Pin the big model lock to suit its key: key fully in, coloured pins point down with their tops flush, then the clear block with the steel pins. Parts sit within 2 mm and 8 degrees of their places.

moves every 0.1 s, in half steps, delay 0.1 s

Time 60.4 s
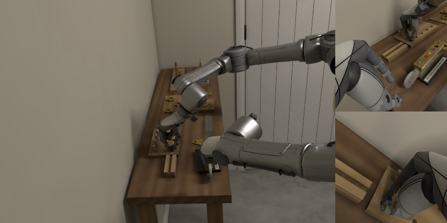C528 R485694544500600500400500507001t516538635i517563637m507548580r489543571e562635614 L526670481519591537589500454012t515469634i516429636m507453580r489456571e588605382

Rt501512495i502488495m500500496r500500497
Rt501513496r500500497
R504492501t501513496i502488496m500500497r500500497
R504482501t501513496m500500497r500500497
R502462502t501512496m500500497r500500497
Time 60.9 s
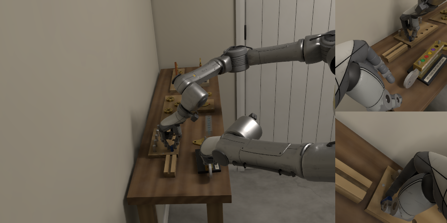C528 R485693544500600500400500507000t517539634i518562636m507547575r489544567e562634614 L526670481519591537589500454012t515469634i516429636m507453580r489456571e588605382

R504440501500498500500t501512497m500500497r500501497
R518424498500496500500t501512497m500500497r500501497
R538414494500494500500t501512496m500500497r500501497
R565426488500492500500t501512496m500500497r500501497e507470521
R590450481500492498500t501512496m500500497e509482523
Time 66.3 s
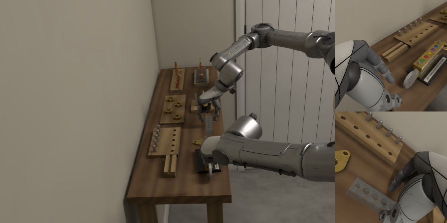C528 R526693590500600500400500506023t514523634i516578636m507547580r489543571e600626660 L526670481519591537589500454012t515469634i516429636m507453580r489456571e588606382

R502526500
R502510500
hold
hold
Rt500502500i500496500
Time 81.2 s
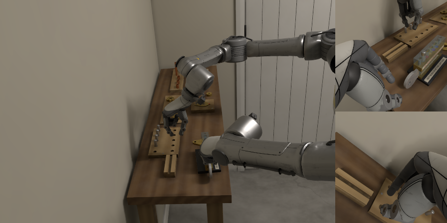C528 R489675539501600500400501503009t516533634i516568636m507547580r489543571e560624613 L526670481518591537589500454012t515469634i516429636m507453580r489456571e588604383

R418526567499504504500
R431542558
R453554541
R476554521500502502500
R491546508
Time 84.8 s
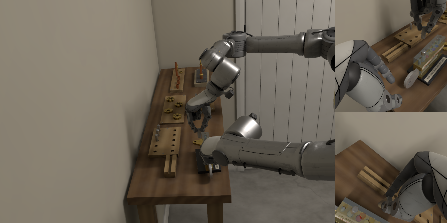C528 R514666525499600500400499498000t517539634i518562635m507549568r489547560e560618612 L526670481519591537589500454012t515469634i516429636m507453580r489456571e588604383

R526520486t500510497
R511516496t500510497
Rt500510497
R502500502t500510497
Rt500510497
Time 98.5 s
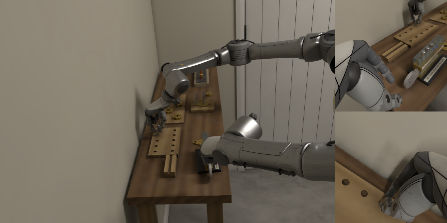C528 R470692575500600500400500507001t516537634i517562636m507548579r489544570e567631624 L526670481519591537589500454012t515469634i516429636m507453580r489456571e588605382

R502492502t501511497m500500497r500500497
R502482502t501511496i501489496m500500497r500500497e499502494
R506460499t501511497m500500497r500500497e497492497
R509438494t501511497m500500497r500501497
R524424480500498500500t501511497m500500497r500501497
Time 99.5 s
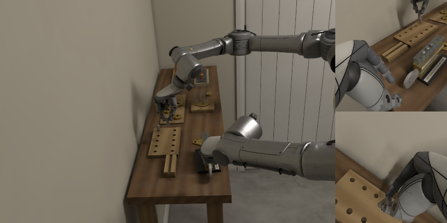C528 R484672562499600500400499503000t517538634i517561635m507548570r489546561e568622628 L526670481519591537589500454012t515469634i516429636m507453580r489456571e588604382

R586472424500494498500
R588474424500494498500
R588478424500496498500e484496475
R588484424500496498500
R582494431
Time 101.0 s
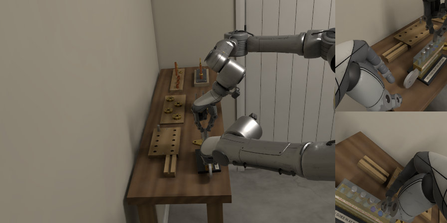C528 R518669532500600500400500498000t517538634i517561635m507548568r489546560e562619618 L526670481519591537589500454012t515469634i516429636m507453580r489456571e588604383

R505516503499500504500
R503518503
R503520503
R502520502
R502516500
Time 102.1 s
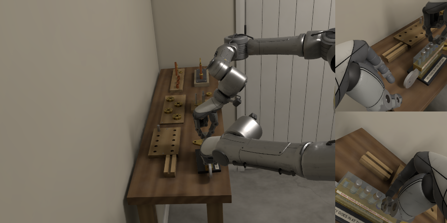C528 R518677532498600500400498498000t517538634i517561635m507548568r489546560e563623619 L526670481519591537589500454012t515469634i516429636m507453580r489456571e588604383

Rt500499500i500501500
hold
Rt500499500i500501500
hold
Rt499497500i499503500
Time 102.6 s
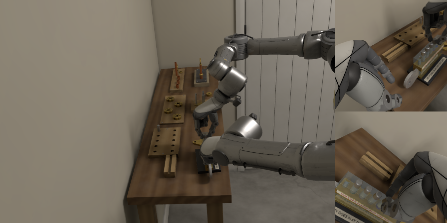C528 R518677532498600500400498498004t516536634i517563636m507548568r489546560e563623619 L526670481519591537589500454012t515469634i516429636m507453580r489456571e588604383

hold
Ri500503500m500500502r500499502
Ri500502500m500497504r500499505
Ri500502500m500499507r500497507
R502486502m500500505r500498507
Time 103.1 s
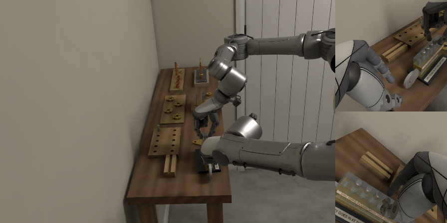C528 R518677532498600500400498498007t516533634i517567635m507546571r489545564e563623619 L526670481519591537589500454012t515469634i516429636m507453580r489456571e588604383

R499474506m500500503r500499505
R483468524m500500502r500500503
R464470544m500500502
R446484565500502500500m500500502r500500501
R435502577500504500500m500500502e520508539
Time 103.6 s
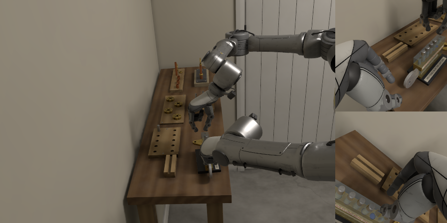C528 R513671537498600500400498498008t516533634i517568636m507546576r489543570e564620622 L526670481519591537589500454012t515469634i516429636m507453580r489456571e588604383

R428514583500506500500m500500502e520518535 Le495504503
R428516583500506500500m500500502
R430514582500506500500m500501502
R432518582500504500500
R428514585500504500500
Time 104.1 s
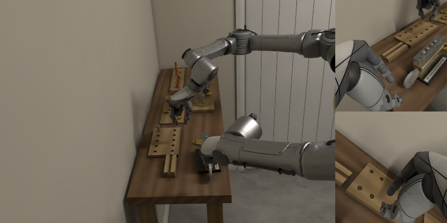C528 R495674558499600500400499503008t516533634i517568636m507546579r489543571e569621630 L526670481519591537589500454012t515469634i516429636m507453580r489456571e588604383

R428514585500506500500
R430516582
R431520578500504502500
R441532568
R454546555
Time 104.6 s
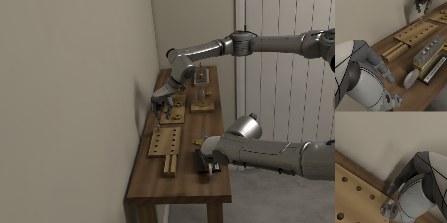C528 R476679579501600500400501507008t516533634i517568636m507547580r489543571e570624632 L526670481518591537589500454012t515469634i516429636m507453580r489456571e588604382

R473554534
R489550515
R500538502
R502524500
R504514499
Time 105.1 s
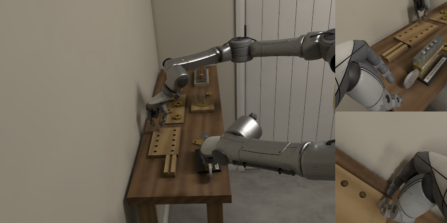C528 R470691586500600500400500507008t516533634i517568636m507547580r489543571e570630630 L526670481519591537589500454012t515469634i516429636m507453580r489456571e588604382

hold
R502498500
hold
Rt500501500i500498500
Rt500504500i500495500
Ri500495500
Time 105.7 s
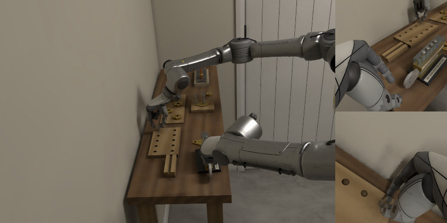C528 R470692585500600500400500507007t516534634i517567636m507547580r489543571e570631630 L526670481519591537589500454012t515469634i516429636m507453580r489456571e588604382

Rt501504500i501494500
Rt501503500i501494500
Rt500501500i500498499
Rt500505499i500495498m500500499
Rt501509497i502491496m500500496r500500497
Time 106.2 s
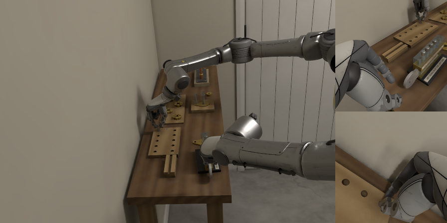C528 R470692585500600500400500507002t516536635i517562636m507547580r489543571e570631630 L526670481519591537589500454012t515469634i516429636m507453580r489456571e588604382

Rt501512496i502489496
R502488502t501511496m500500497r500500497
R504474499t501511497m500500497r500500497
R506454499t501511497i502489497m500500497r500500497
R509438494t501511497m500500497r500501497
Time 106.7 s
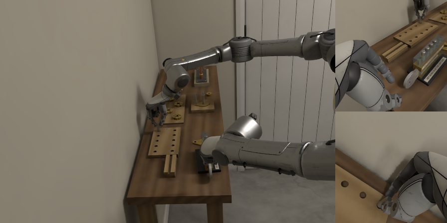C528 R470689585499600500400499507000t516538634i518561635m507547575r489543566e570630630 L526670481519591537589500454012t515469634i516429636m507453580r489456571e588604382

R526428476500498498500t501511497m500500497r500501497
R546430455500496498500e501476506
R563446440500496500500t501511497i501488496m500500497r500501497e504484507
R571464432500496500500e500486502
R574472427500496498500t501511497m500501497r500501498e498482498
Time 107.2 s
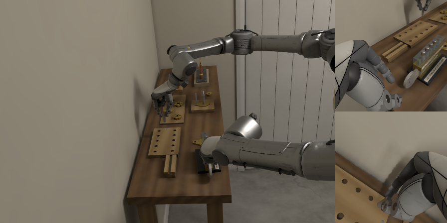C528 R480674575499600500400499504000t516538634i518561636m507547570r489545562e571623633 L526670481519591537589500454012t515469634i516429636m507453580r489456571e588604382

R576476426500494498500
R578476424500494498500i502489496r500502499
R578474424500494498500
R578478424
R576480425500496498500
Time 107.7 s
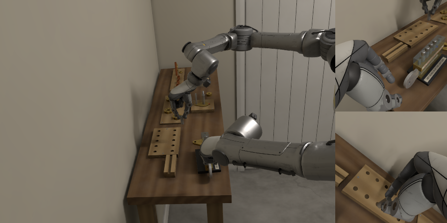C528 R499668556499600500400499500001t516538634i518561636m507548568r489547560e570618633 L526670481519591537589500454012t515469634i516429636m507453580r489456571e588604382

R576488426
R573494429
R561504442
R546512455
R526518476
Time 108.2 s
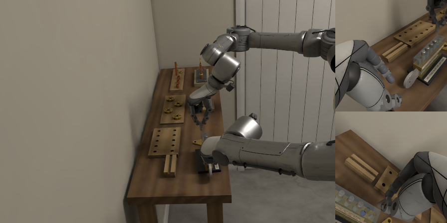C528 R516667539500600500400500499001t516538634i518561636m507548568r489547560e566616625 L526670481519591537589500454012t515469634i516429636m507453580r489456571e588604383

R512518491
R506512501
hold
R502498502
hold
hold
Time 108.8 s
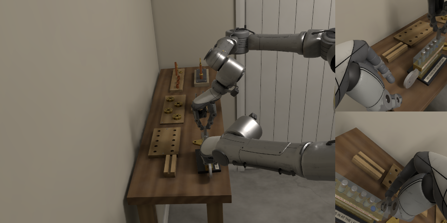C528 R518670537500600500400500499001t516538634i518561636m507548568r489547560e564618623 L526670481519591537589500454012t515469634i516429636m507453580r489456571e588604383

R501502504498498502500
R501508504
R503514503498500502500
R502518502
R502520502e500520500
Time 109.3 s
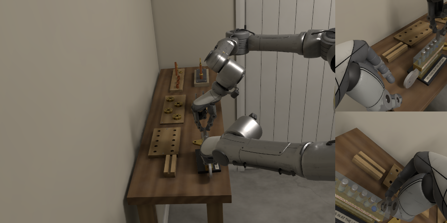C528 R518672537499600499400499498001t516538634i518561636m507548568r489547560e565619623 L526670481519591537589500454012t515469634i516429636m507453580r489456571e588604383

R502518502e502520498
R502514502e500514500
R502508502500500502500e500508498
hold
hold
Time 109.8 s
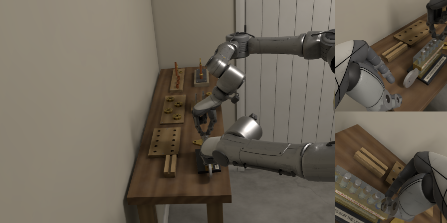C528 R518676537498600500400498498001t516538634i518561636m507548568r489547560e565623623 L526670481519591537589500454012t515469634i516429636m507453580r489456571e588605383

hold
Rt503512496
Rt503509497i501492497
Rt501503499i500497499
R502496502t500499500i500501500
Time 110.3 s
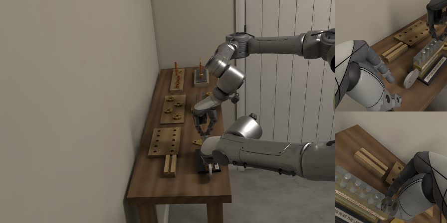C528 R518676537498600500400498498001t516538634i518561636m507548568r489547560e565623623 L526670481519591537589500454012t515469634i516429636m507453580r489456571e588605383

hold
R502494502t500499500
R502486502t500499500i500501500
R503476503t500497500i500503500
R504454511t499494500i499507500m500499503r500499503
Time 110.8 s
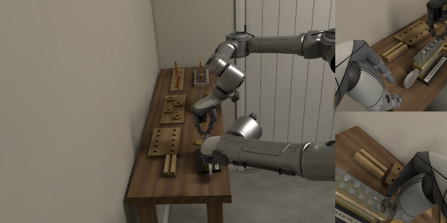C528 R518674537498600500400498498004t516536634i518563636m507548568r489547560e565622623 L526670481519591537589500454012t515469634i516429636m507453580r489456571e588605383

R509434523t499492500i499510500m500497505r500497507
R514426546t499490500i499511500m500499507r500497507
R521434569t498490500i499511500r500498507
R524444585t498490500i499510500m500500503
R525454587t499494500m499500505r500500503
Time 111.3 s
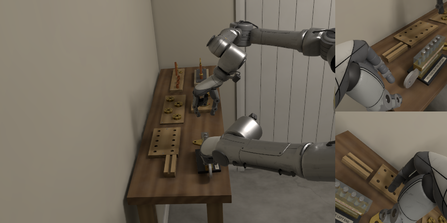C528 R521659547498600500400498498024t514523634i517578636m507547575r489543569e570613631 L526670481519591537589500454012t515469634i516429636m507453580r489456571e588605383

R523464577
R517472562
R513482542
R507488525
R504494511
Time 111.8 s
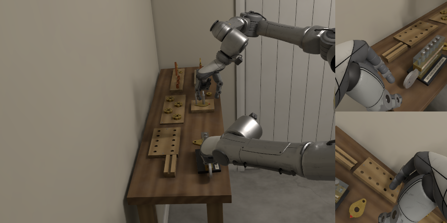C528 R525652563498600500400498498030t513518634i516583636m506546580r489544571e582607646 L526670481519591537589500454012t515469634i516429636m507453580r489456571e588605382

hold
hold
hold
hold
hold
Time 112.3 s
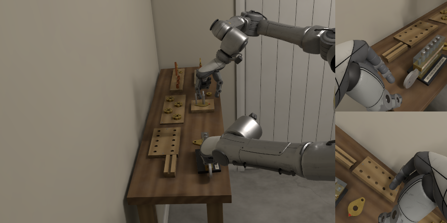C528 R525651564498600500400498498030t513518634i516583636m506546580r489544571e583607647 L526670481519591537589500454012t515469634i516429636m507453580r489456571e588605383

hold
hold
hold
hold
hold
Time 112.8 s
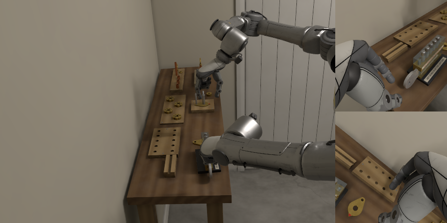C528 R525651564498600500400498498030t513518634i516583636m506546580r489544571e583607647 L526670481519591537589500454012t515469634i516429636m507453580r489456571e588605383

done
